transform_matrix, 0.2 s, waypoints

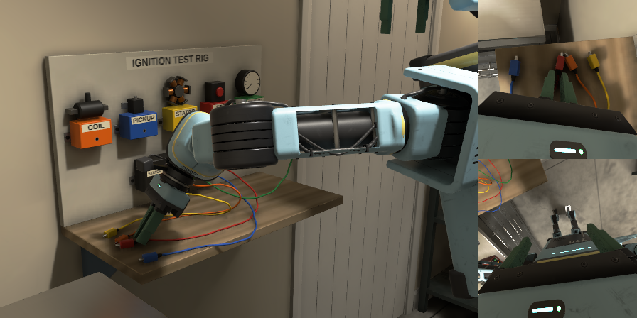R 298 21 1354, 0 0 -100, 0 -100 0, 110. L 451 601 949, 10 56 -82, 98 -19 -1, 12. Camera -470 1021 1383, 78 -56 -26, -58 -81 0
right matrix: 1.000 0.000 0.001 0.298 0.000 -1.000 0.000 0.021 0.001 0.000 -1.000 1.354; gripper: 0.110
left matrix: 0.166 0.981 0.102 0.451 0.807 -0.195 0.557 0.601 0.566 -0.010 -0.824 0.949; gripper: 0.012

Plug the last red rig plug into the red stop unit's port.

right matrix: 1.000 0.000 0.001 0.298 0.000 -1.000 0.001 0.020 0.001 -0.001 -1.000 1.354
left matrix: 0.166 0.981 0.103 0.450 0.808 -0.196 0.556 0.601 0.566 -0.009 -0.825 0.947
